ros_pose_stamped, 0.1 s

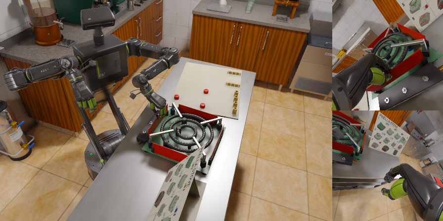R 440 -284 1167, 0 0 -100, 100 0 0, 24, tips 15 28 125, 23 66 125, 6 66 125, -10 40 66, -22 39 59. L 548 42 1011, 8 4 -100, -91 -39 -9, 0, tips 15 -41 124, 23 -54 125, 7 -53 125, -10 -43 56, -22 -42 51. Base. Camera 1362 -596 1948, -58 49 -65, 63 78 3
right_pose: {position: {x: 0.4404, y: -0.2838, z: 1.1667}, orientation: {x: 0.707, y: 0.707, z: 0.000, w: 0.000}}
right_gripper: {position: 0.0236}
right_thumb: {thumb_x: 0.0153, thumb_y: 0.0275, thumb_z: 0.1246}
right_index: {index_x: 0.0234, index_y: 0.0661, index_z: 0.1250}
right_middle: {middle_x: 0.0063, middle_y: 0.0661, middle_z: 0.1251}
right_ring: {ring_x: -0.0097, ring_y: 0.0402, ring_z: 0.0657}
right_little: {little_x: -0.0215, little_y: 0.0393, little_z: 0.0594}
left_pose: {position: {x: 0.5480, y: 0.0418, z: 1.0112}, orientation: {x: -0.835, y: 0.549, z: -0.020, w: 0.040}}
left_gripper: {position: 0.0000}
left_thumb: {thumb_x: 0.0150, thumb_y: -0.0409, thumb_z: 0.1239}
left_index: {index_x: 0.0230, index_y: -0.0541, index_z: 0.1251}
left_middle: {middle_x: 0.0066, middle_y: -0.0532, middle_z: 0.1253}
left_ring: {ring_x: -0.0099, ring_y: -0.0429, ring_z: 0.0556}
left_little: {little_x: -0.0217, little_y: -0.0417, little_z: 0.0506}
base: {forward: 0.0000, left: 0.0000, turn_left: 0.000}

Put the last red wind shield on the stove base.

right_pose: {position: {x: 0.4402, y: -0.2838, z: 1.1667}, orientation: {x: 0.707, y: 0.707, z: 0.000, w: 0.001}}
right_gripper: {position: 0.0239}
right_thumb: {thumb_x: 0.0145, thumb_y: 0.0272, thumb_z: 0.1247}
right_index: {index_x: 0.0234, index_y: 0.0662, index_z: 0.1249}
right_ring: {ring_x: -0.0097, ring_y: 0.0402, ring_z: 0.0658}
right_little: {little_x: -0.0214, little_y: 0.0393, little_z: 0.0594}
left_pose: {position: {x: 0.5481, y: 0.0408, z: 1.0061}, orientation: {x: -0.834, y: 0.550, z: -0.013, w: 0.044}}
left_thumb: {thumb_x: 0.0150, thumb_y: -0.0579, thumb_z: 0.1169}
left_index: {index_x: 0.0216, index_y: -0.0460, index_z: 0.1220}
left_middle: {middle_x: 0.0055, middle_y: -0.0440, middle_z: 0.1207}
left_ring: {ring_x: -0.0101, ring_y: -0.0424, ring_z: 0.0560}
left_little: {little_x: -0.0213, little_y: -0.0417, little_z: 0.0507}
base: {forward: -0.0001, left: 0.0001, turn_left: 0.000}
